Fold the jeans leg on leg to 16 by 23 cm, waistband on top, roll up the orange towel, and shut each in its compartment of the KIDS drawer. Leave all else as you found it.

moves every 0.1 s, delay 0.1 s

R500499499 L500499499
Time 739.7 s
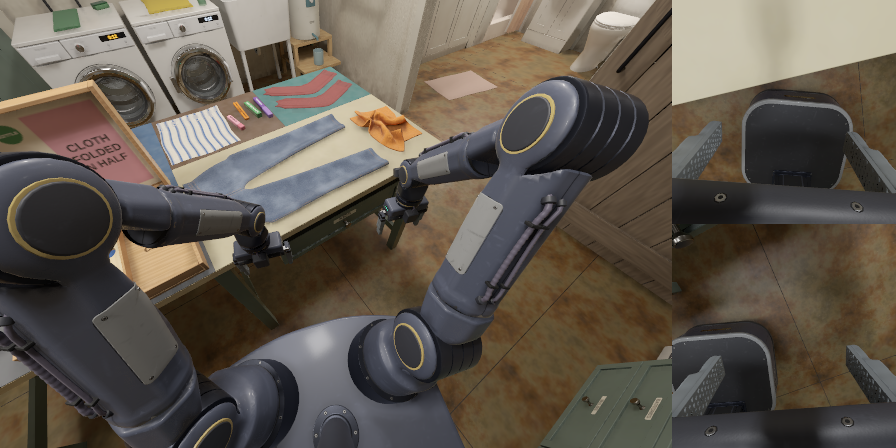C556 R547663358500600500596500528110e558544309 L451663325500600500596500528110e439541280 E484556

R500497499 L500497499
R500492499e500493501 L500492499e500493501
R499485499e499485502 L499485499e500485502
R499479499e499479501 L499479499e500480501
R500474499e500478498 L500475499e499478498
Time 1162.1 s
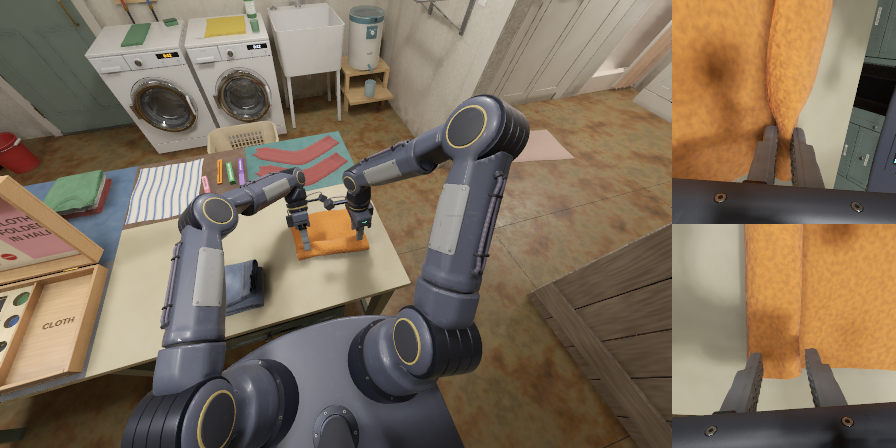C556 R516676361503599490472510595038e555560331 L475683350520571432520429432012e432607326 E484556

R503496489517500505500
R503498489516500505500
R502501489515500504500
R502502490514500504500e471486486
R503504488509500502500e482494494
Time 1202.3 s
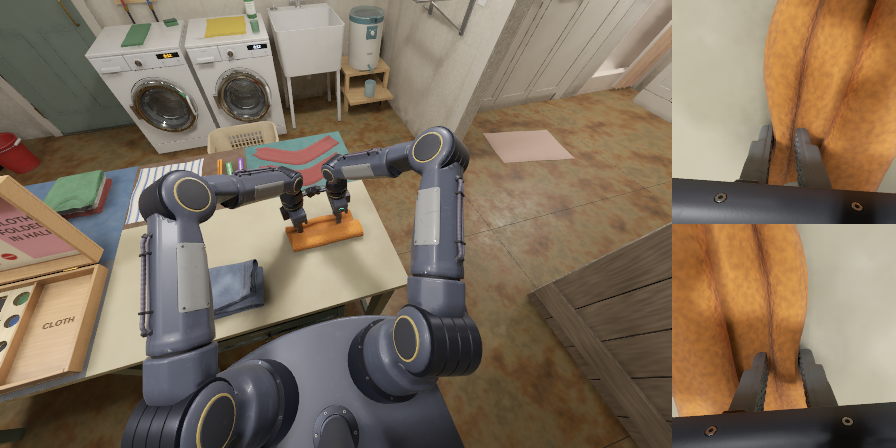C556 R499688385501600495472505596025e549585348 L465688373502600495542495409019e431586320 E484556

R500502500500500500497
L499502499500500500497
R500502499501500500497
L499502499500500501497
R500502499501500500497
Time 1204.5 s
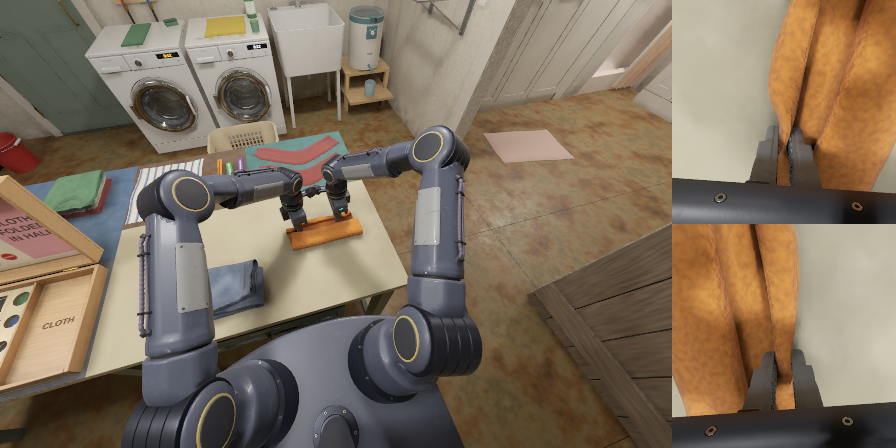C556 R500688385501600495472505596013e549584348 L466688373502600496542495409009e430585320 E484556

L500502496
R501502497
L499503497500500500500
R501502497 L499503496
hold
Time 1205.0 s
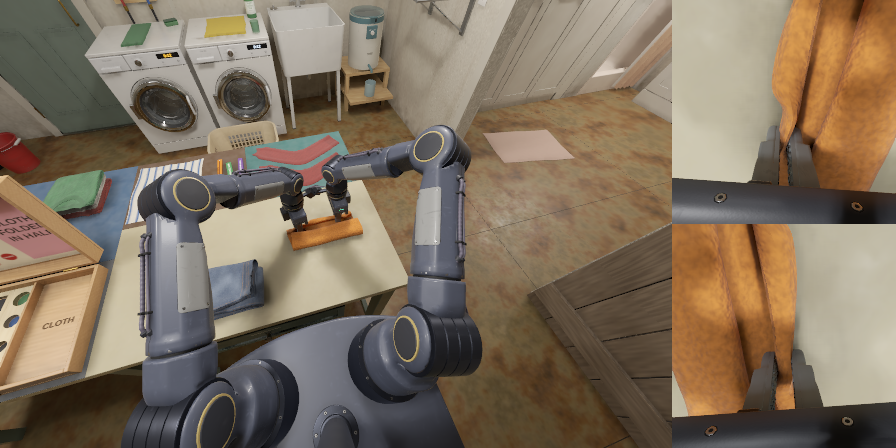C556 R500688384501600496472505596013e550584348 L466688373502600496542495409007e431585320 E484556

R501502497
hold
R501503497 L500503496
hold
R501502497
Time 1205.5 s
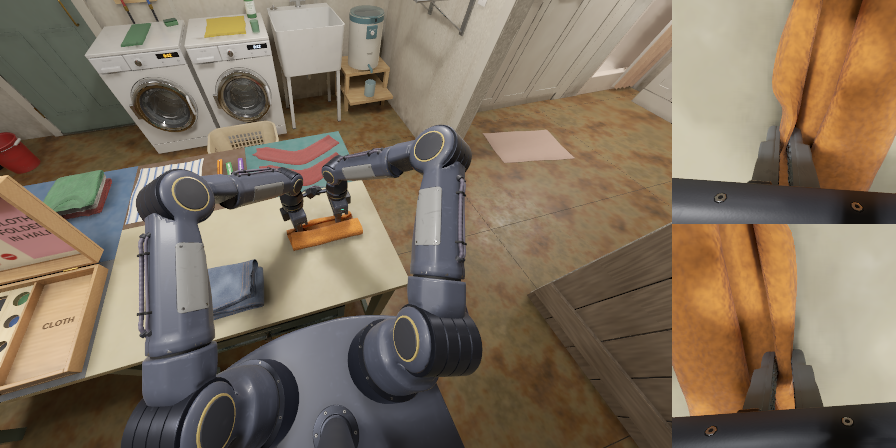C556 R500688384501600496472505596013e550583348 L466688372502600496542495409006e430585320 E484556

hold
R501502497 L500502496
hold
hold
hold
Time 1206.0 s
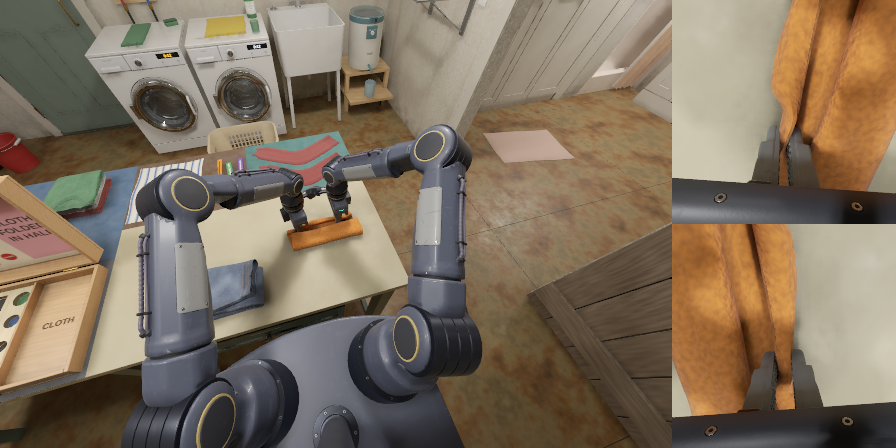C556 R500688383501600496472505596013e550583348 L466688372502600496542495409007e431584319 E484556

R500502498499500500494
R501502498499500500494
R501502498500500500493
R500502498501500500495
hold
hold
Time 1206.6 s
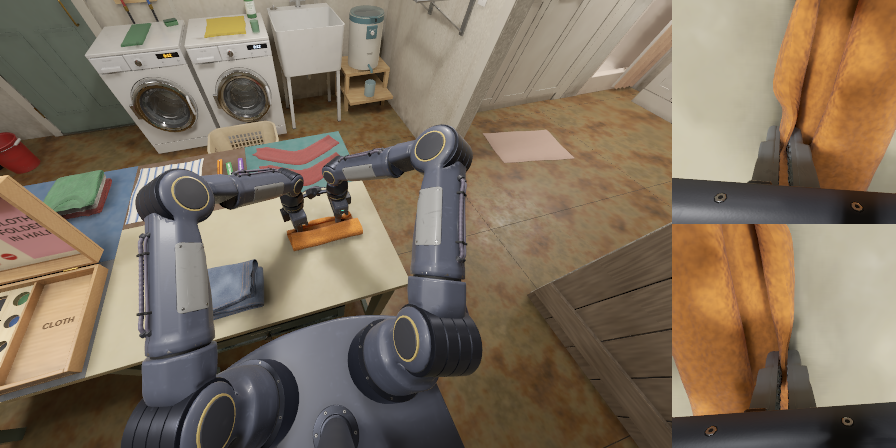C556 R500688383501600495472505596005e550583348 L466688372502600496542495409007e431584319 E484556

hold
hold
R501494499 L499495499501503501500
R501485500502499500500 L499486500502506501500
R501474501503499501500 L499474502503509501500
R501465501504500501500 L499465503503511501500
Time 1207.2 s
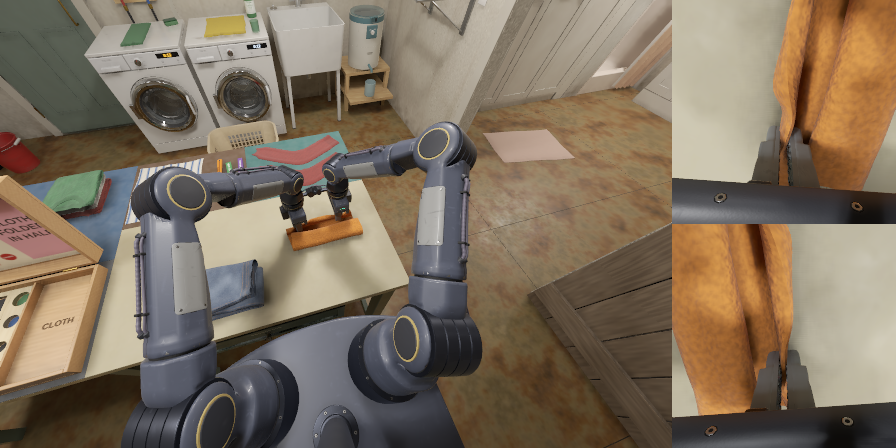C556 R500684383501600497472503596005e551581346 L466684372501600498536497407006e430583318 E484556

R501462503504500501490 L499462506504508502500
R501463504504500501500 L499463508504503502500
R500464507505500501500 L498464510504500502500
R499464510505500501500 L498464511505500501500
R498464513505500501500 L498465511505500501500
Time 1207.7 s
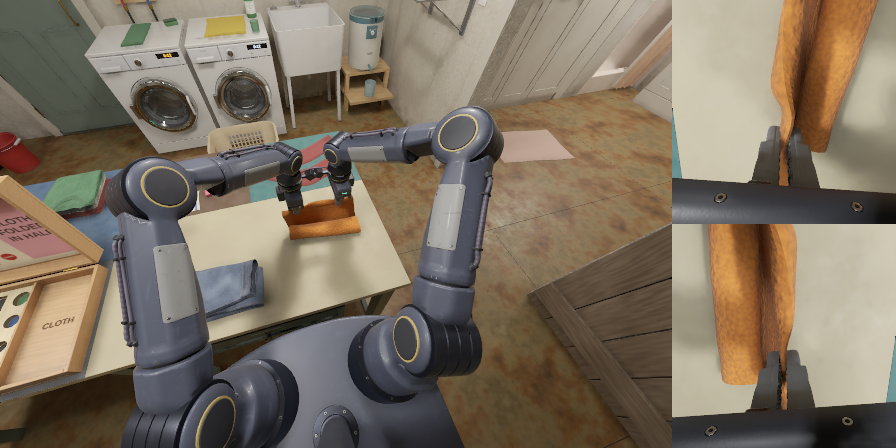C556 R500664386498600505472495596004e554570339 L465664377498600505528505404006e430573313 E484556

R497464515505500501500 L497464513505500501500
R497465515505500501500 L497465513504500502500
R497465515505500502500 L497464514504500502500
R497464515505500502500e501495496 L497464514505500502500
R497465515505500501500e500496497 L498465514505500501500
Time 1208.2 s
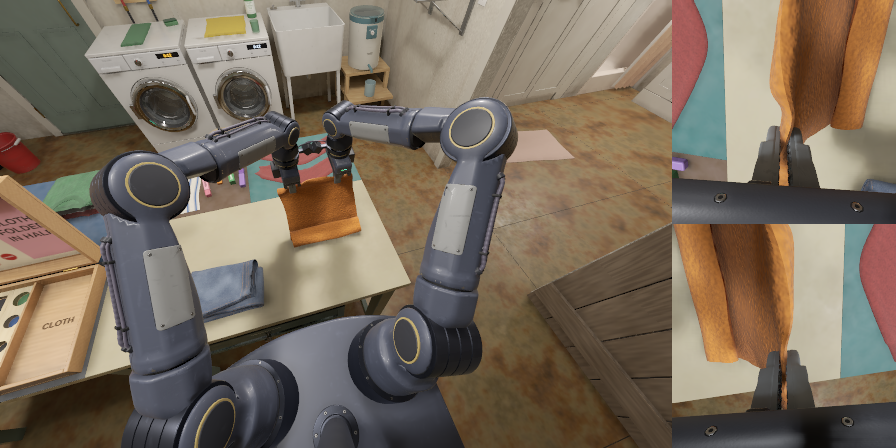C556 R499645395496599513472486595004e555563334 L464645384496599513527514405006e432567309 E484556

R498465515506500501500e498495496 L497465514506500501500
R497465514506500502500 L497466514506500502500
R497465514506500502500 L497465514506500502500
R497464516507500502500 L497464515506500502500
R496464516507500501500 L496465515506500502500
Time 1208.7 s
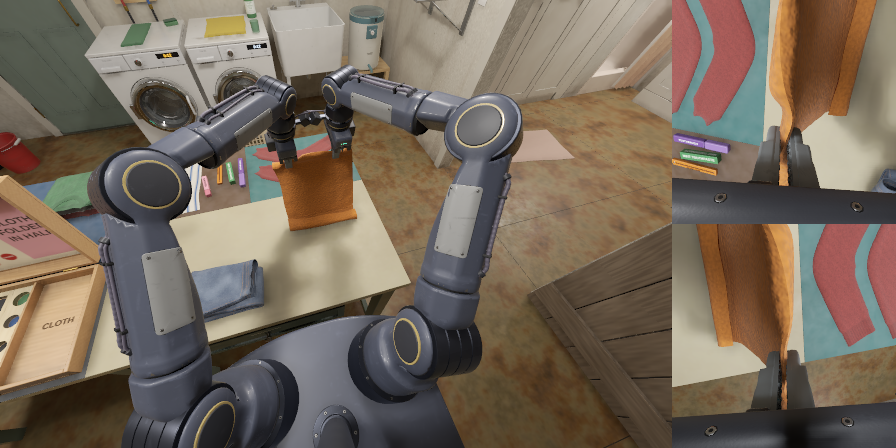C556 R498627403493597523472476593004e554560332 L463627393493597523527524407006e435564307 E484556

R496465516507500501500 L496465515506500502500
R496465516507500502500 L496465516507499502500
R497465516507500502500 L497465516507500502500
R497465516506500502500 L497466516506500502500
R496467516506500502500 L496467516506500502500
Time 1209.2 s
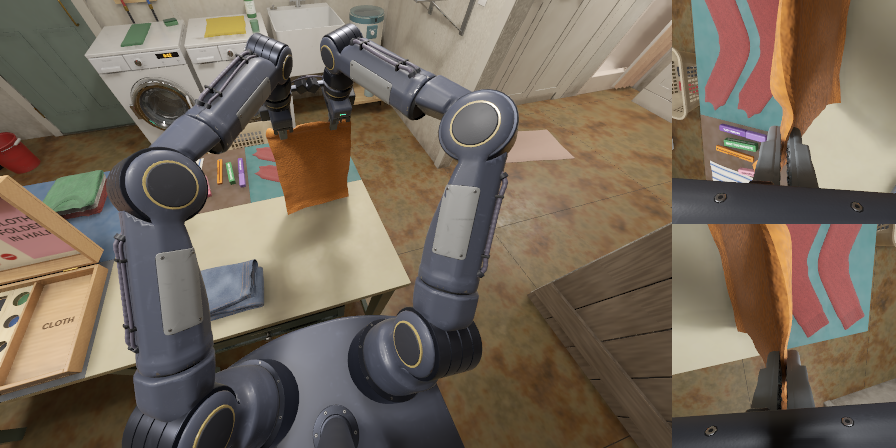C556 R496608412490594534473465590004e551558331 L461608402490593534526536410005e440564308 E484556

R496473513506500501500 L496473513505500501490
R498480509505501501500 L497480509504500501500
R499489504 L498490504
L500497500
hold
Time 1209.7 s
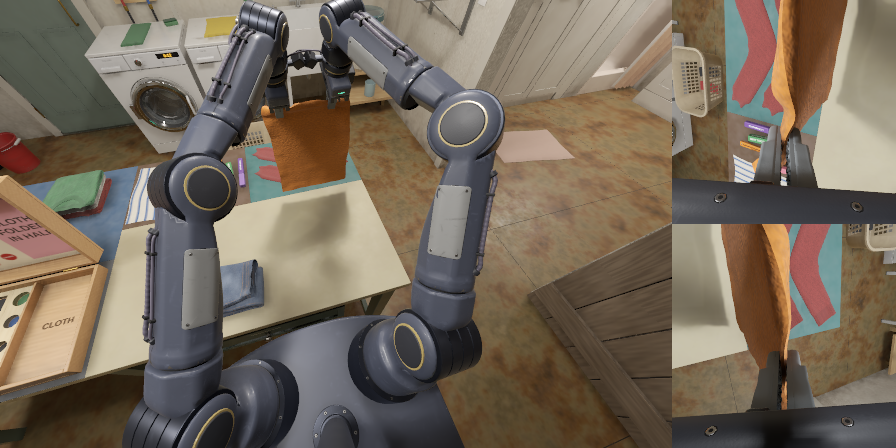C556 R495598418488591540475458587004e547559331 L460598408488591540525541413004e448569312 E484556

hold
L499499498501500500500
L499499498
hold
hold
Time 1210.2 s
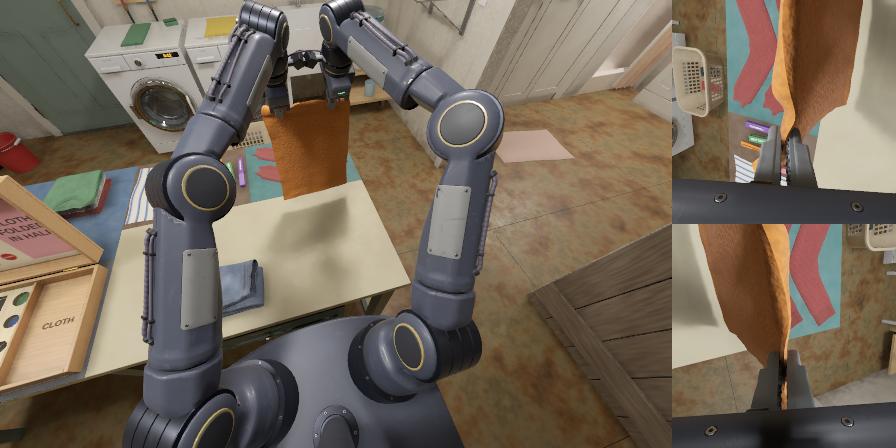C556 R495598418488591540475458587004e547559331 L460598407488591540525542413004e448568311 E484556

hold
hold
hold
hold
hold
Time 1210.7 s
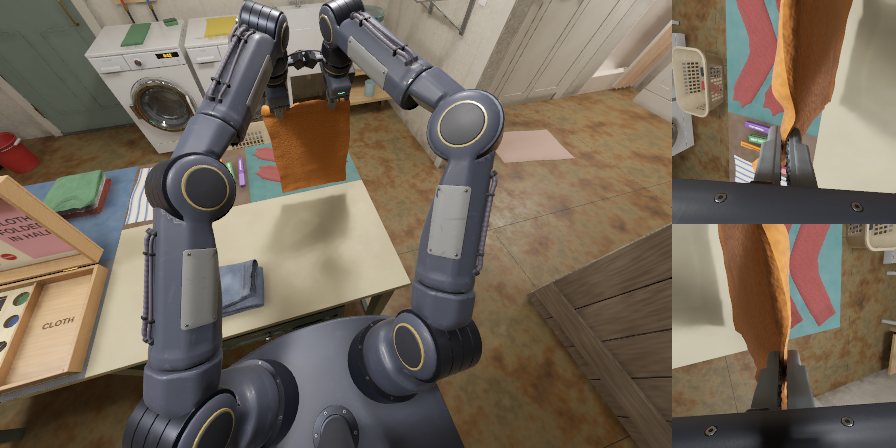C556 R495598418488591540475458587004e547559331 L460598407488591540525542413004e448568311 E484556

hold
hold
hold
hold
hold
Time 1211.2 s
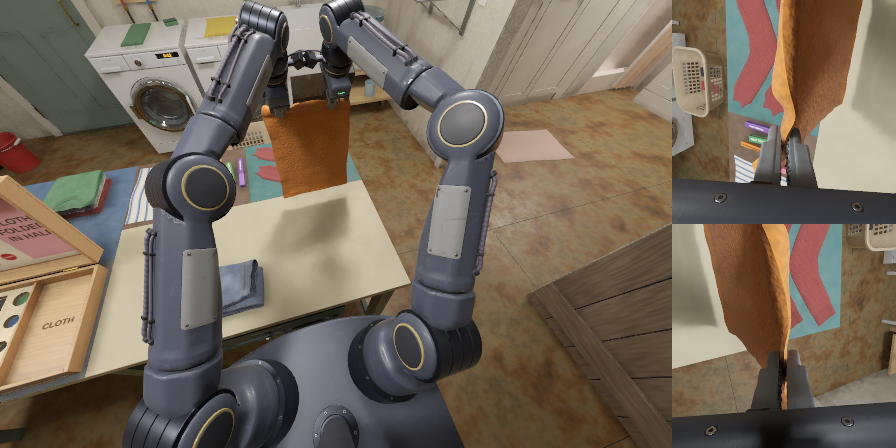C556 R495598418488591540475458587004e547559331 L460598407488591540525542413004e448568311 E484556

hold
hold
hold
hold
hold
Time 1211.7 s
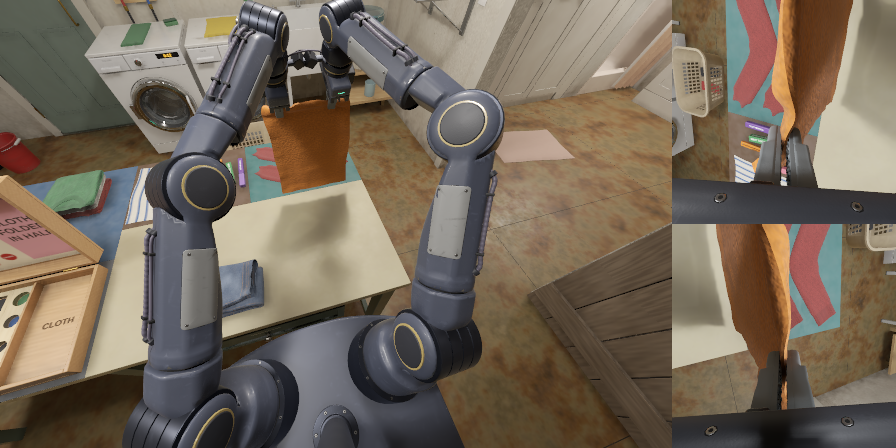C556 R495598418488591540475458587004e547559331 L460598407488591540525542413004e448568311 E484556

hold
hold
hold
hold
hold
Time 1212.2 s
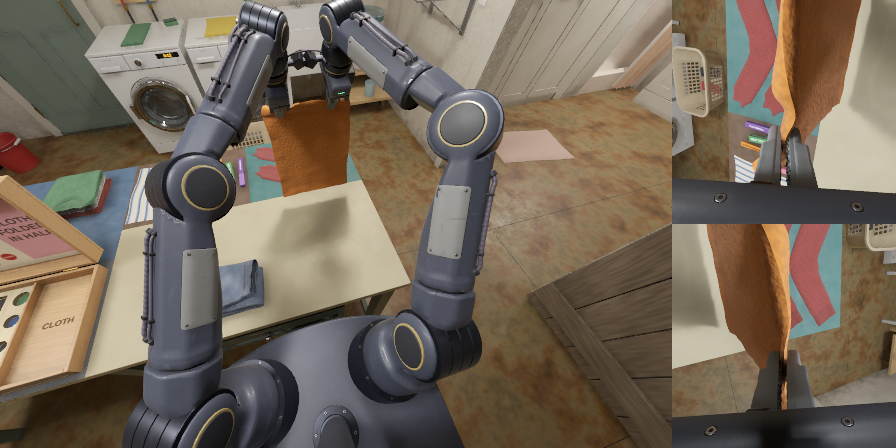C556 R495598418488591540475458587004e547559331 L460598407488591540525542413004e448568311 E484556

hold
hold
hold
hold
hold
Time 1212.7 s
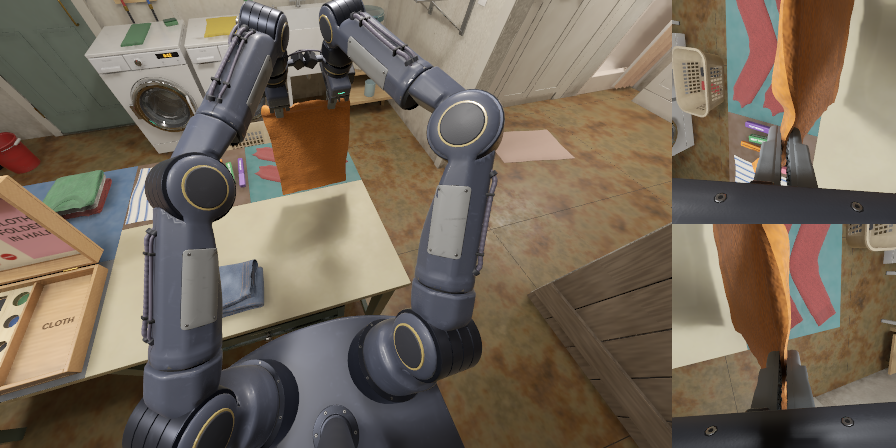C556 R495598418488591540475458587004e547559331 L460598407488591540525542413004e448568311 E484556

hold
hold
hold
hold
hold
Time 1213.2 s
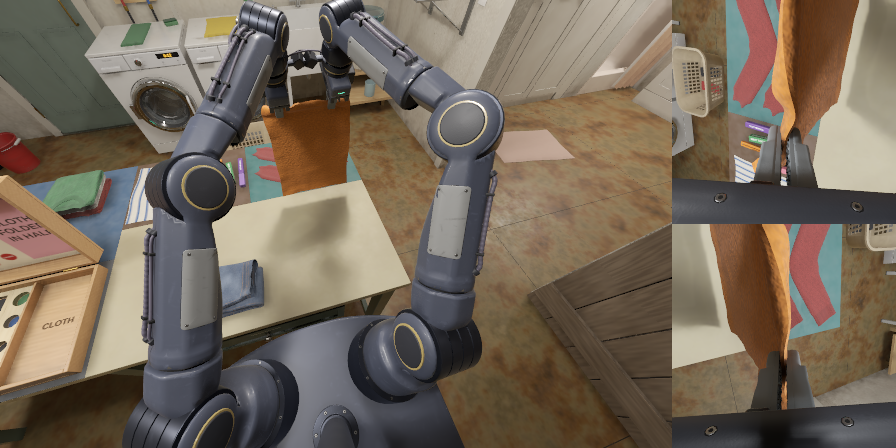C556 R495598418488591540475458587004e547559331 L460598407488591540525542413004e448568311 E484556

hold
hold
hold
hold
hold
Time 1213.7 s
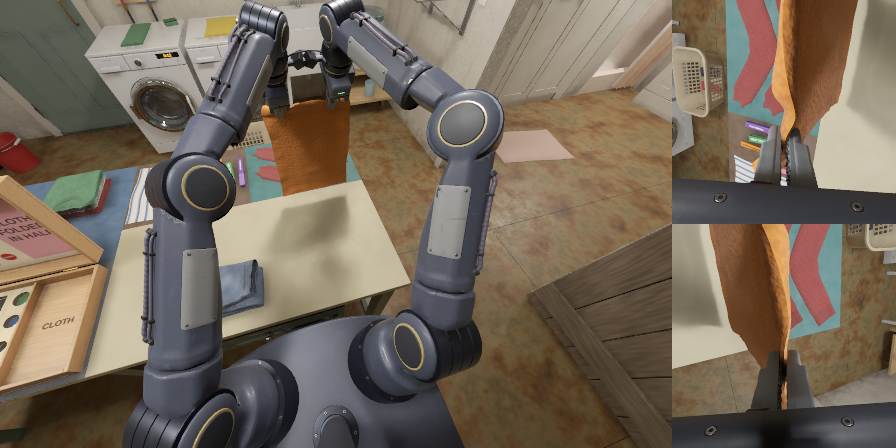C556 R495598418488591540475458587004e547559331 L460598407488591540525542413004e448568311 E484556

R498506504 L498506504
R496514508 L496515508500500500500
R497524507499500499500 L496524508498500499500
R499528500498500499500 L498528501498499499500
R503529487496500499500e510504503 L502529488497499499500
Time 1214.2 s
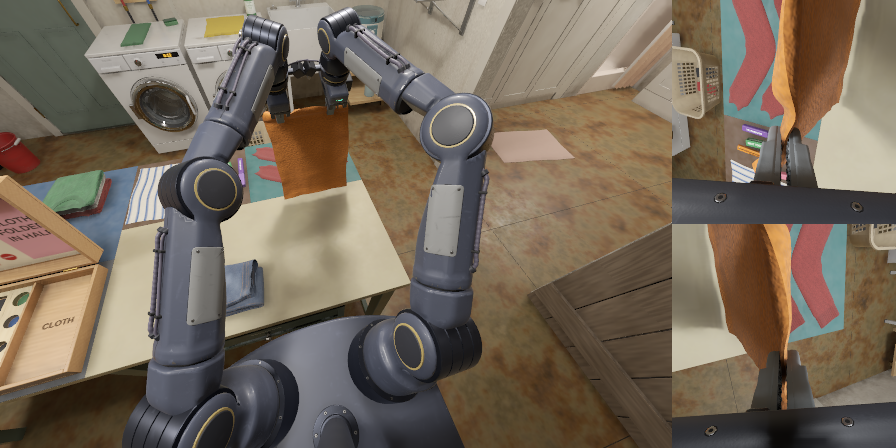C556 R494605421489592539474460588004e545561334 L459605411489592538525540412004e448573314 E484556

R506527475495500499500e516499498 L506527475495500498500
R508523470496500499500 L508524469495500498500
R508523470497500499500 L508523468497500499500e480484487
R508521469498500499500 L508522468498500499500e483485487
R508520468498500499500 L508521468498500499500
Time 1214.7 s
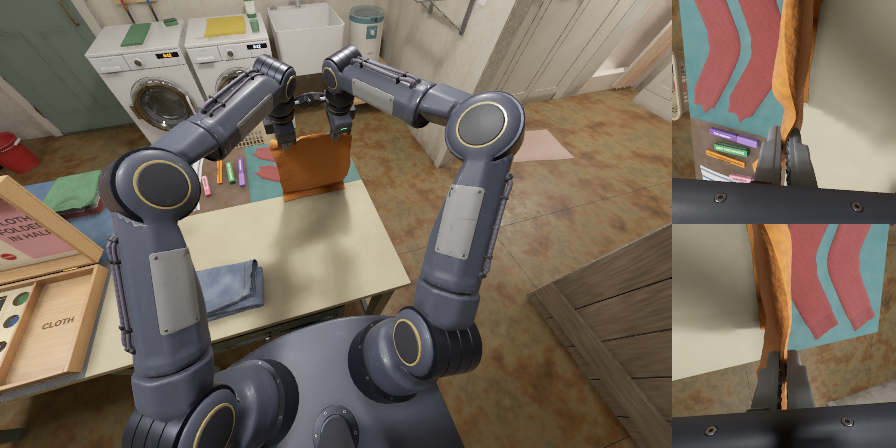C556 R497619408491594533474466590004e553559331 L463619398490594533527534410004e438564308 E484556

R509520468498500499500 L508521468497500499500
R509521469497500500500 L508521469
R508522472 L508522471498500500500
R508524472498500499500 L508524471498500500500
R508524472498500499500 L508524471498500499500
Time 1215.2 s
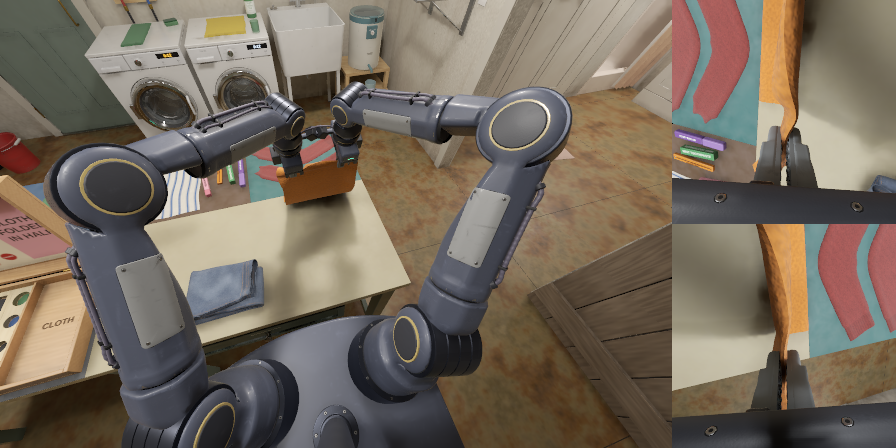C556 R502631393491595529473469591004e561554323 L468631382491595529527531409004e433556300 E484556

R507524472498500499500 L507524472498500499500
R507524472498500499500 L507524473497500499500
R508525473498500499500 L507525473
R508526473498500500500 L507525472498500499500
R507525473498500500500 L507525473
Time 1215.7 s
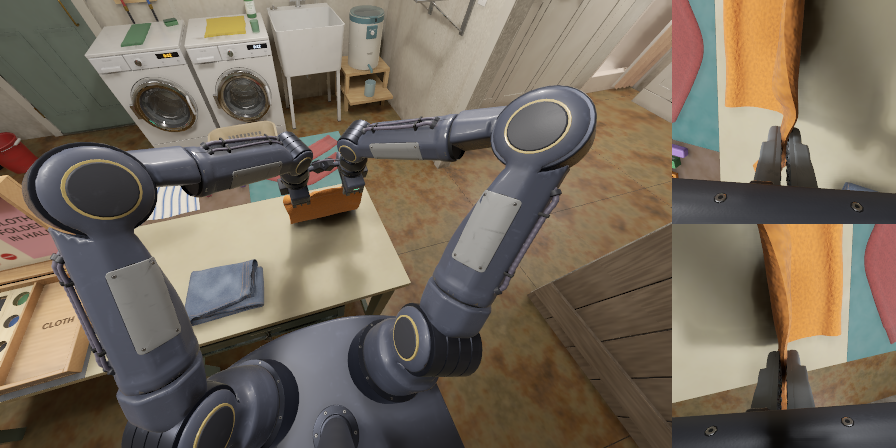C556 R506645378493596526473473592004e563551319 L472645368492596526527527408004e433554298 E484556

R508524473498500499500 L507525473498500500500
R508524472497500499500 L507525472497500500500
R508525472497500499500 L508525471496500499500
R508526472496500499500 L508525471496500499500
R507525472496500499500e500505508 L507525472496500499500
